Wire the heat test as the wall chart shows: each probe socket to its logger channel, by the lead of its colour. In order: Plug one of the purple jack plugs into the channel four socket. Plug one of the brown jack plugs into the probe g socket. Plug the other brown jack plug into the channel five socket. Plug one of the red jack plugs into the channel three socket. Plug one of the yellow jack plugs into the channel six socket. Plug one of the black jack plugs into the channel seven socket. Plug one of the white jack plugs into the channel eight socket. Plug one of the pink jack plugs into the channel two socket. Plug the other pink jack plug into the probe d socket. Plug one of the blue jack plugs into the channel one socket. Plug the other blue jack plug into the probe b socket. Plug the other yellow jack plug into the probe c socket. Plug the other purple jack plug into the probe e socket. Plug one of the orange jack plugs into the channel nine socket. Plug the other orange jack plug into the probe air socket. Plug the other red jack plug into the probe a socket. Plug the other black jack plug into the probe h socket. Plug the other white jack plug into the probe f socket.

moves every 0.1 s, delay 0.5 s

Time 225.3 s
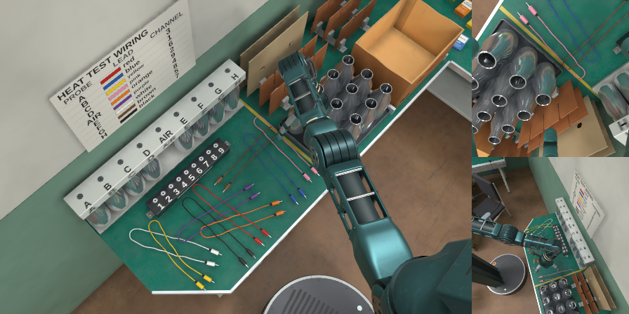C567 R553795398500600500414500552148t500416653i573542653m427542653e555725345

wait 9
R500499500
R500492501t500506500i495497500m505497500
R500485502t500512500i490494500m510494500e498468507
R500486500t500511500i490494500m510494500
R500492498t500509500i491495500m509495500
Rt500506500i491495500m509495500
Rt500505500i491495500m509495500
Rt500505500i491495500m509495500
Rt500507500i491495500m509495500
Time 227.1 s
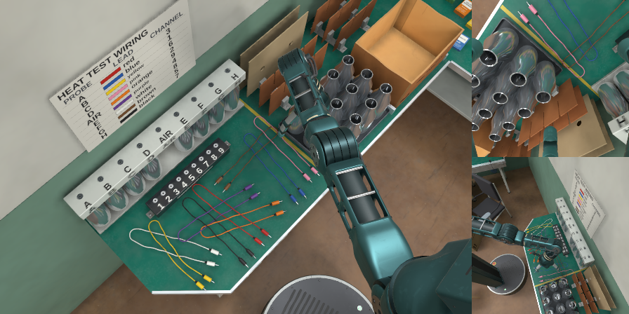C567 R553791399500600500414500551134t500425653i565538653m435538653e555714346

Rt500508500i491495500m509495500
Rt500508500i490494500m510494500
R498501501501501500500t500508499i490494499m510494499
R495503503503503500500t500508500i490494495m510494495
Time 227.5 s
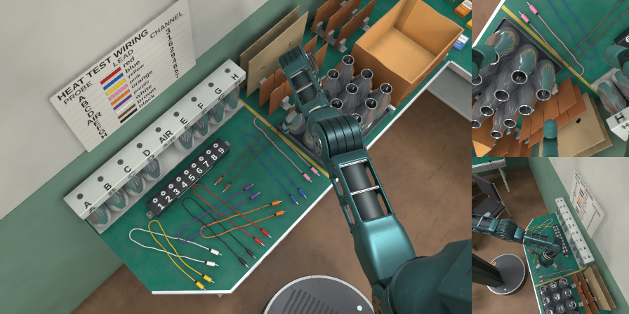C567 R553790398500600500414500552112t500433653i555532653m445532653e555713347

R491506505505504500500t500508500i490494490m510494490
R486508507507506499500t500509500i489494485m511494485
R482510509510509499500t500512494i490494489m510494489
R479512510512511500500t500512490i491495494m509495494
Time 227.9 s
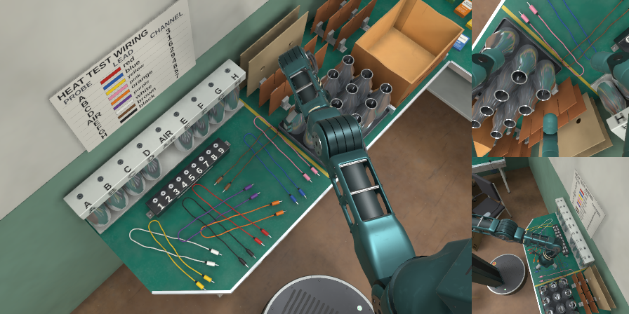C567 R553790398500600500414500552089t500442653i544525653m456525653e555713346

R477512510513513501500t500511487i491495498m509495498e489519491
R475513509514515501500t500511489i495497499m505497499e489524489
R473513507515517502500t500509493i495497499m505497499e487526487
R471513504516519503500t500507497
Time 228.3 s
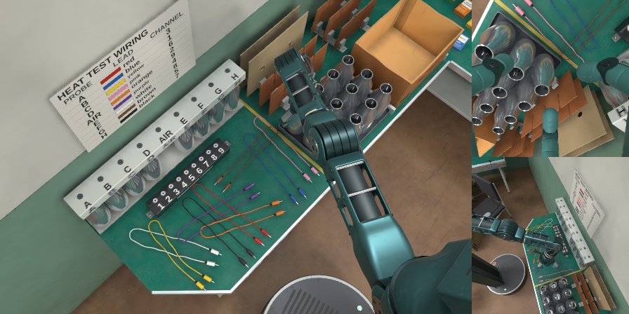C567 R549793401501600509419496558060t500453652i529517640m471517640e552719345

R471513500516520503500t500505500
R472513494516521504500t500505500
R473512489515523505500t500505500
R475512484514524506500t500504499i498499499m502499499
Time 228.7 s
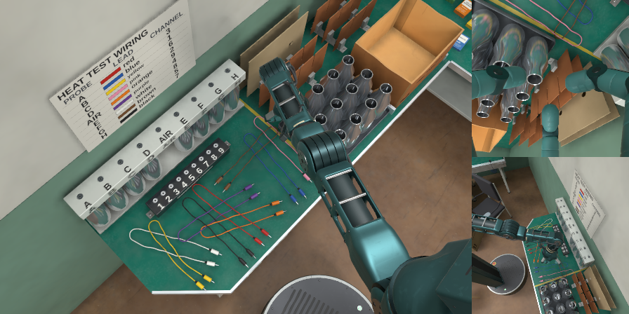C567 R538799406505596529433482572037t500469638i521512637m479512637e546729341

R477511479513524507500t500501500i500500501m500500501
R480512473511525507500t500501500
R482511468509525508500i501500500m499500500
R484511464507524508500
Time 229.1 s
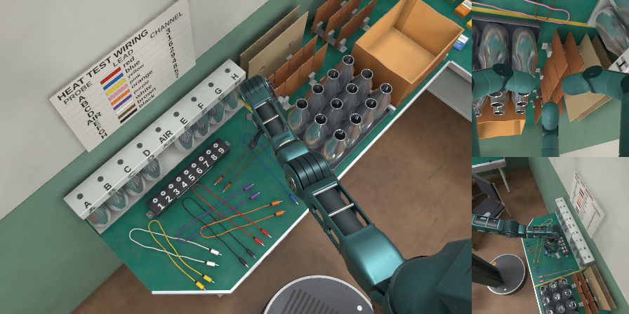C567 R525805404514586550464458583027t500477637i518511636m482511636e541743332

R487511461506524508500
R490510460504523508500
R492510459502521507500
R494509459501520507500
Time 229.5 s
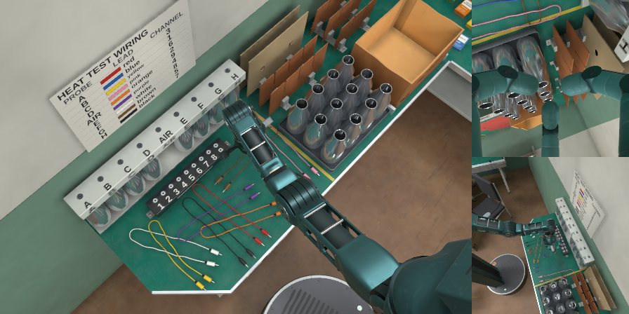C567 R516809395525579556496443582026t500478636i518510637m482510637e538757320

R496508460501518506500
R497507463500516505500
R498506467499514505500
R498504472498512504500
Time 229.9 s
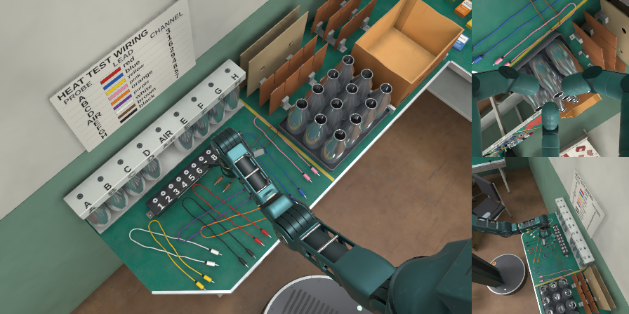C567 R511813378535578552531438572026t500479636i518511636m482511636e539768309

R499503477498509503500
R500503483499507503500
R500502489499505502500
R500501494
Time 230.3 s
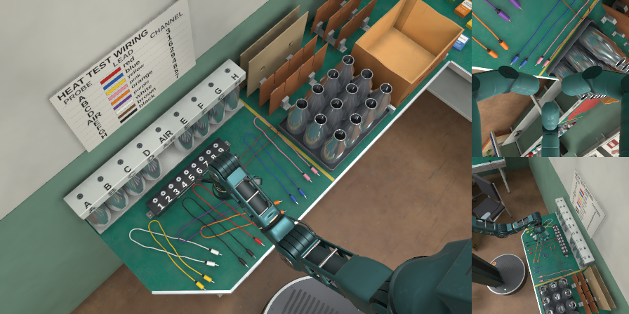C567 R509817358540582542556442559026t500479636i518511636m482511636e541775299

hold
R500500500
hold
hold
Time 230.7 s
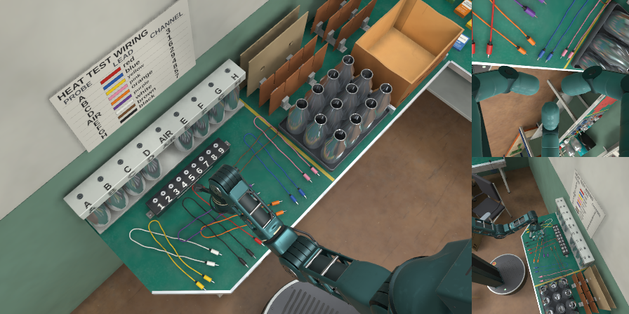C567 R509818351541584536565445553026t500479636i518511636m482511636e543777296

B504500496
B515500483
B530499466
R497502504 B540498454
B541498454
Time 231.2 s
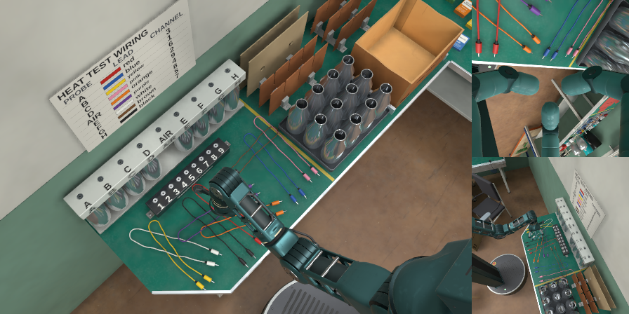C567 R509818350541584535565446553026t500479636i518511636m482511636e543777295

B533499465
R502500499 B517500483
R505496494
hold
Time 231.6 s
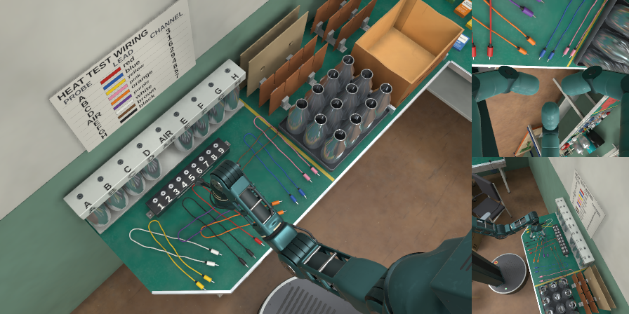C567 R509818359543584533569446548026t500479636i518511636m482511636e538777306

hold
hold
hold
hold
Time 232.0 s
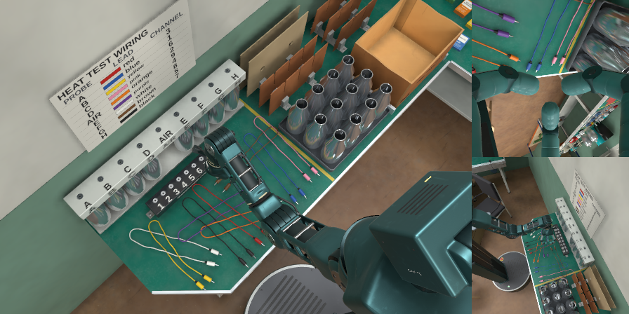C567 R507820376547584527572446543026t500479636i518511636m482511636e534777315

hold
hold
hold
hold
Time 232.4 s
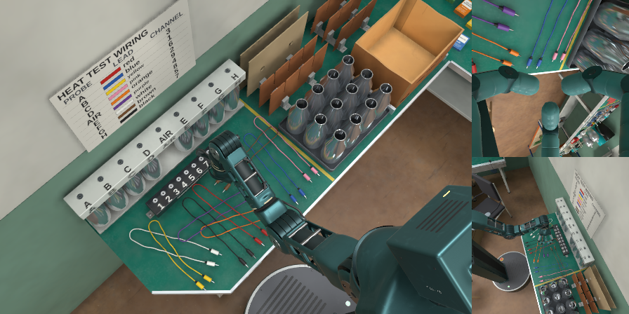C567 R509818373546584528573446542026t500479636i518511636m482511636e534777315

R499504501
R499509502e500507500
R500513501e499514501
R500517499e499519501
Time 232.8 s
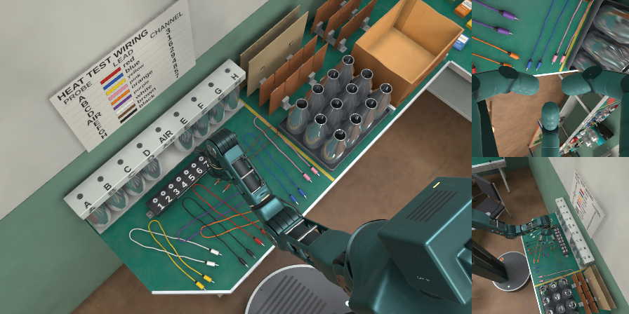C567 R509818373546584528573446542026t500479636i518511636m482511636e534777315

R500522499e500521499
R500526500e501521499
R500523500e501520499
R500520500e500520500
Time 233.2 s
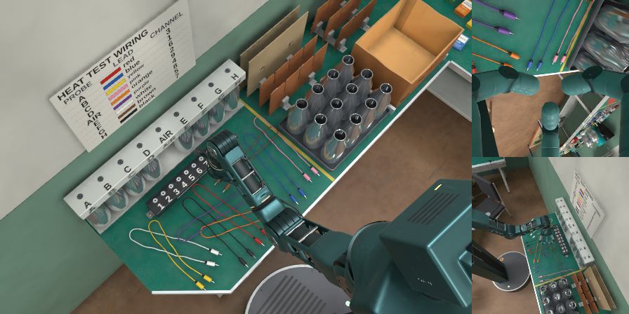C567 R508821374546584528573446543026t500479636i518511636m482511636e534781315

R500520500e500520500
R500518500e500520500
R500518500e500520500
R500520500e500520500
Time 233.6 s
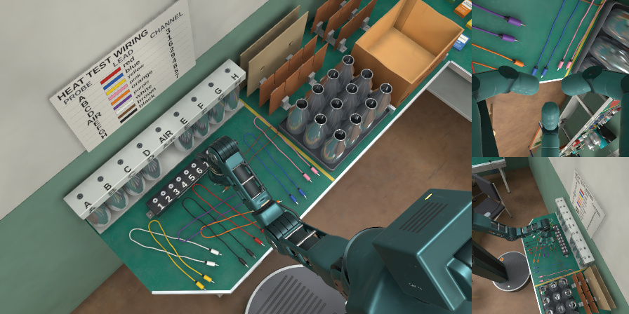C567 R508831373546584528573446543026t500479636i518511636m482511636e534790314

R500521500e500520500
R500520500e500520500
R500519500e500520500
R500519500e500520500
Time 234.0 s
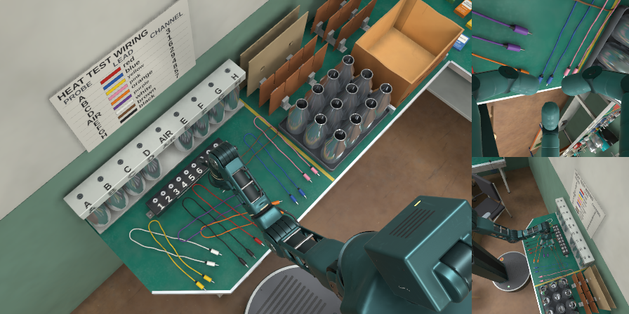C567 R508840373546584528573446543026t500479636i518511636m482511636e534799314

R500520500e500520500
R500519500e500520500
R500519500e500520501
R500516500e499520501
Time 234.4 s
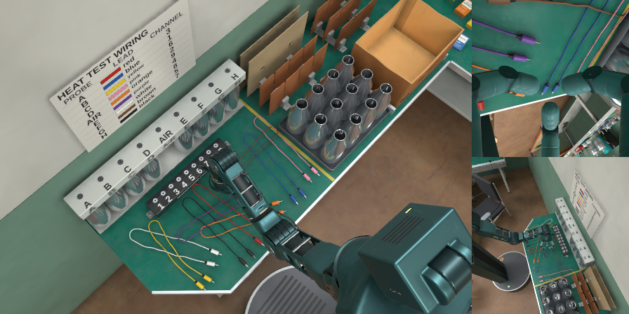C567 R508849373546584528573446543026t500479636i518511636m482511636e534807314

R500510500e499516501
R500504500
hold
hold
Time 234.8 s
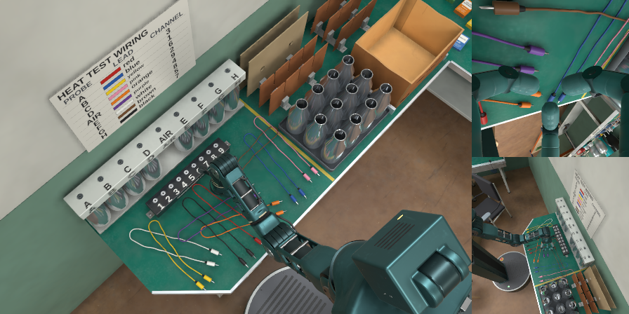C567 R508859373546584528573446543026t500479636i518511636m482511636e534816314

R500501500
hold
R500501500
R503507501
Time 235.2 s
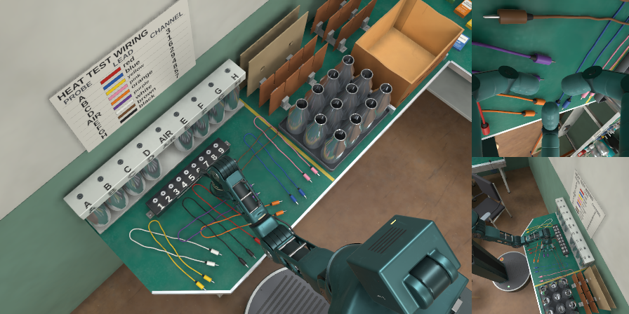C567 R508861374546584528573446543026t500479636i518511636m482511636e534820315

R506514502
R507516503500500499500
R505514503
R503508501
hold
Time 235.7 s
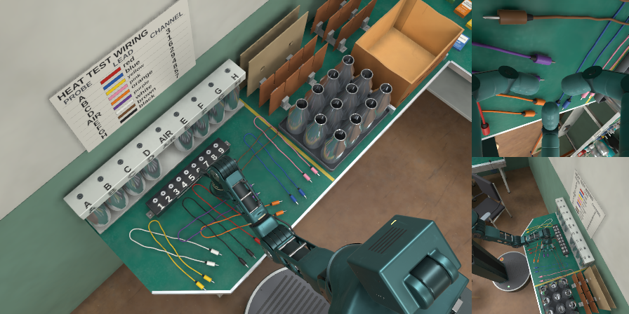C567 R508862374546584528573446542026t500479636i518511636m482511636e534821315

R500500500
hold
Rt500502506
Rt500507508
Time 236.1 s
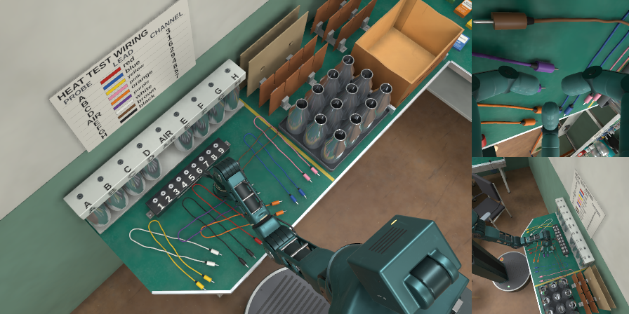C567 R511868375547584528572445543026t500479636i518511636m482511636e536821314

Rt500512503
Rt500520490
Rt500521488
Rt500520486
Rt500518485
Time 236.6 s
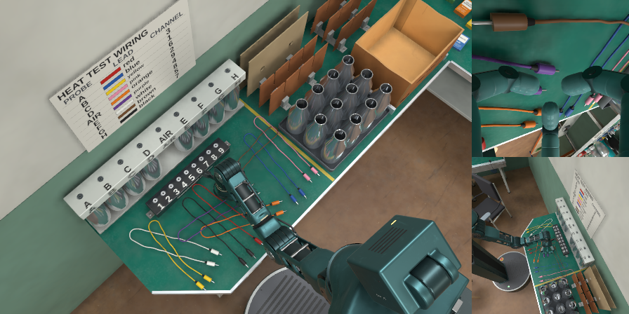C567 R511868375547584528572445543025t500480640i518511636m482511636e536821314

Rt500517483
Rt500515484
Rt500513485
Rt500508491
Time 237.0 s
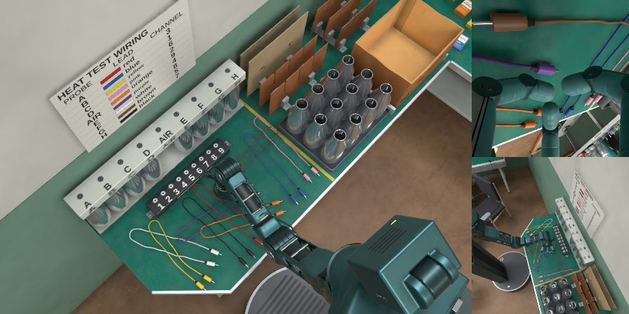C567 R511868375547584528572445543013t500502633i518511636m482511636e536821314

hold
hold
R500508500
R500515500499499500500
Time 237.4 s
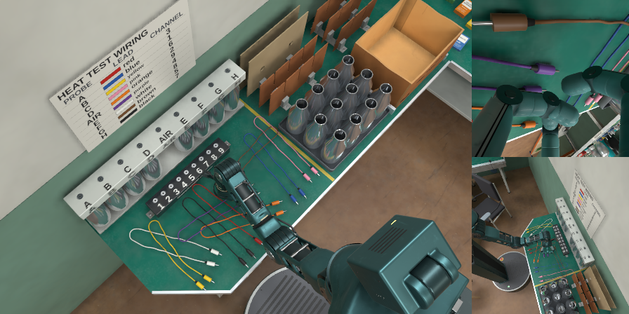C567 R511868375547584528572445543027t500523613i518511636m482511636e536821314

R501518499
R501519500
R501517500500499500500t500500498
R500513499
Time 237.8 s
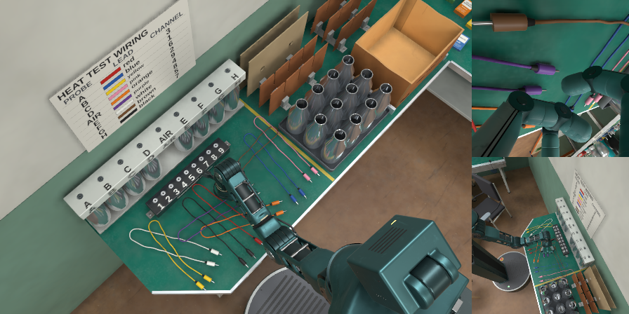C567 R511868375547584528572445542031t500529606i518511636m482511636e536822314

R500508499
hold
hold
Rt500500501m500500501
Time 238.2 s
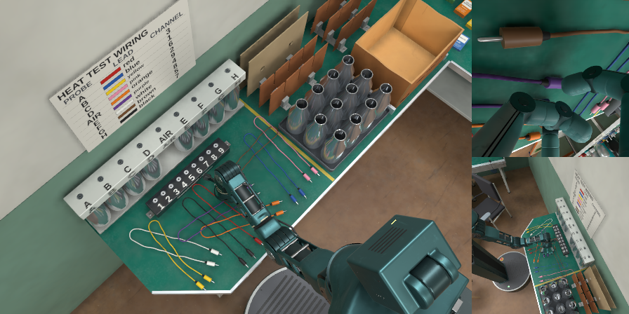C567 R512877375547584528572446544031t500529606i518511636m482511636e536822313

Ri496498502m504498502
Rt500500502i493496502m507496502
Ri489494494m507496502
Ri488493491m507496502
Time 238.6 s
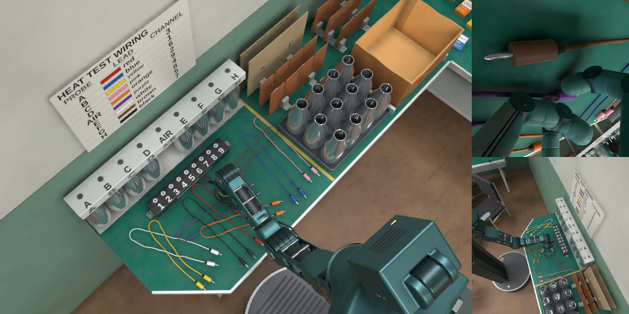C567 R512879374547584528571445544031t500529604i518511636m482510636e537822313

Rt500500498i491495491m512493490
Rt500500497m513493489
hold
hold
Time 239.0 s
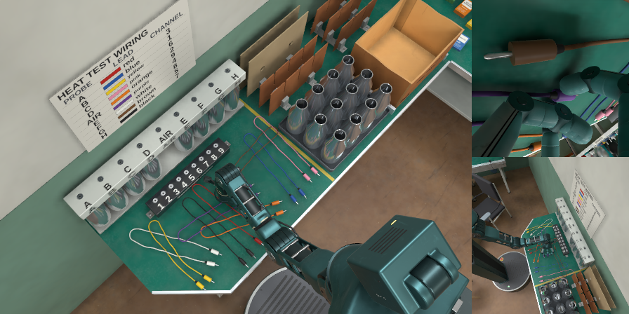C567 R511879375547584528571445544026t500529606i515509638m485508638e536822313

Rt500500501m512493491
hold
Rt500500502
Rt500500502i491495494
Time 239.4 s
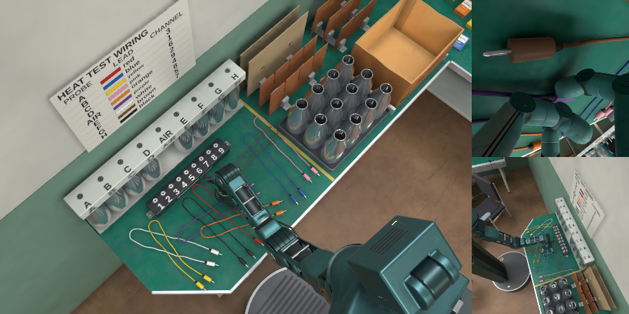C567 R512879375547584528571445544024t500529604i513507635m486508637e537822313

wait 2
R499495500
R499486500
R499480501
R500481500
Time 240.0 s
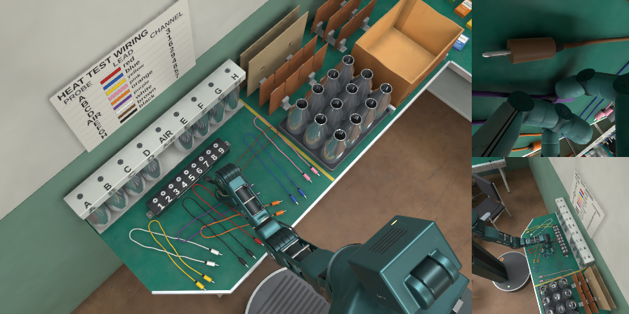C567 R512879375547584528571445544024t500529606i513507635m486508637e537822313

R500487500
hold
hold
hold
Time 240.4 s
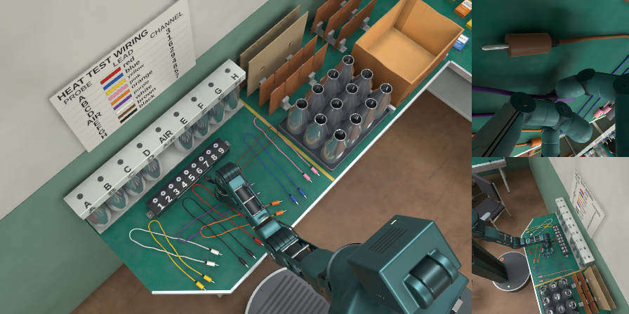C567 R511875375546584528571446544024t500530606i513508635m487508637e536822313

hold
hold
hold
hold
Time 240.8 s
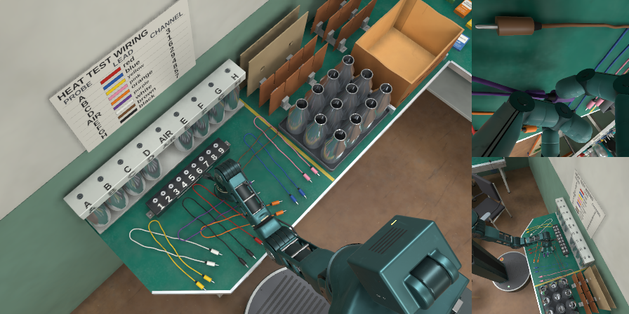C567 R511870375546584528571446544024t500530606i513508635m487508637e536822314

hold
R500499500
R498494501501502503500
R496490502502504506500
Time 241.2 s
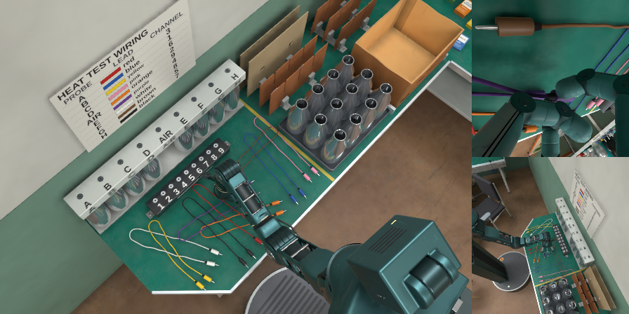C567 R511871375547584528571446544024t500529607i513508635m487508637e536822314

R492489502502506509500
R488490503503508513500
R485491503503509515500
R483493502503509515500
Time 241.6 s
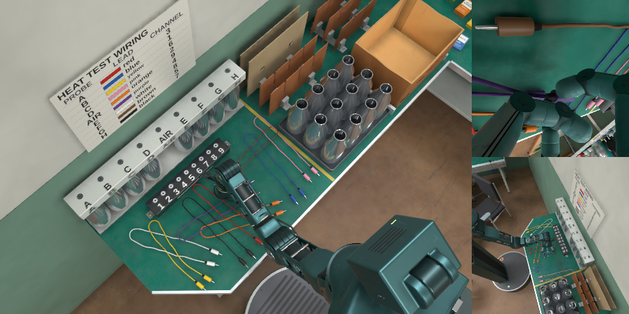C567 R511870375546584528572446544024t500530606i513508635m487508637e536822314

R482494501503509515500
R482495501503509515500
R481495501503509515500
R480495500503509515500
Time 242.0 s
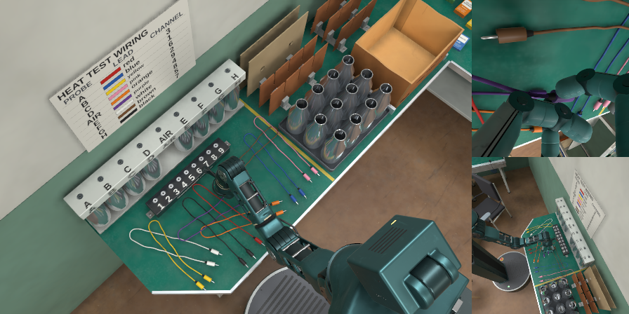C567 R507866376535590527584457534022t500529607i513507635m488507636e538823313

R479496499503509515500
R479496499503509515500
R480496499502508515500
R480496499502508516500
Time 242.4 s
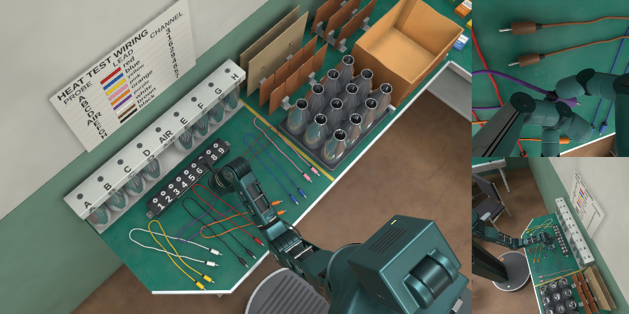C567 R498863376518594528595477520022t500530606i513508635m489507636e540824311

R480495499503508516500
R480495499503508515500
R480495499502509515500
R481496498502509516500
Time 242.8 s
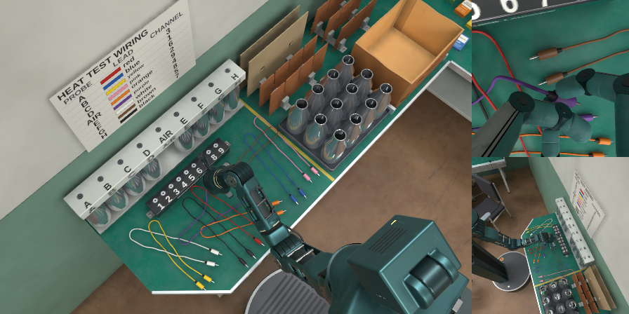C567 R488861376500595530600498505022t500530606i513508635m489507636e542826308

R481495498502508516500
R481495497502508516500
R482496498503508516500
R483496498502508515500
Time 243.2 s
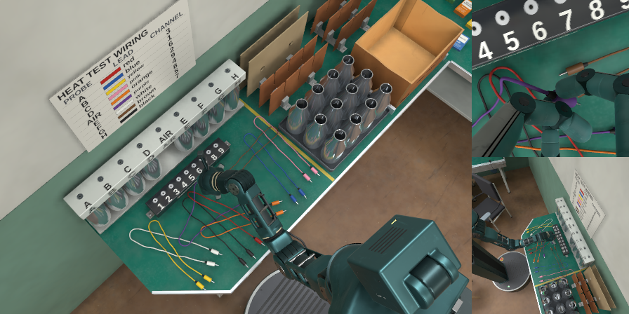C567 R479859376482592535597522493022t500529607i513508635m489507636e544828303

R484495497502508516500
R485496497502508516500
R486497498502508516500
R487497498502509516500
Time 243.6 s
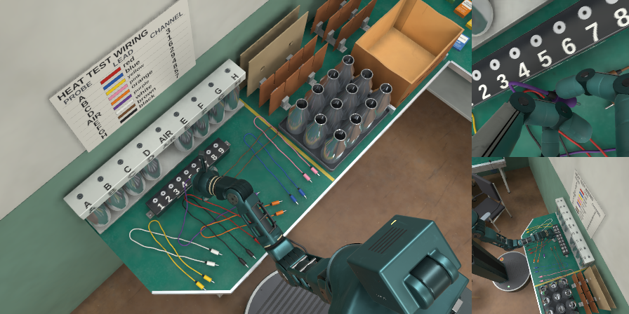C567 R470857375465585541588545481022t500530606i513508635m489507636e546830298

R489498498501509516500
R490498498502508515500
R491499499502508515500
R493500500502508516500
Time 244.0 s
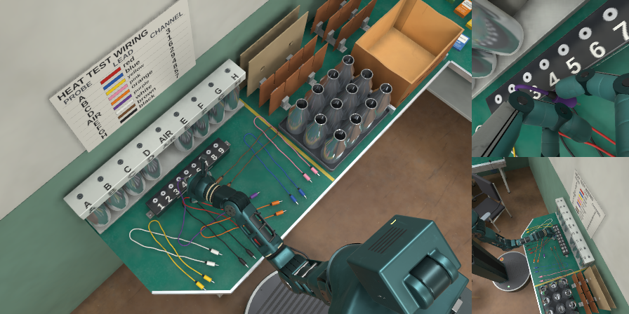C567 R462855375452574548572564473022t500529607i513508635m489507636e548831294

R495501504501508515500
R496502509501507512500
R494503516501504507500
R493505520501502503500
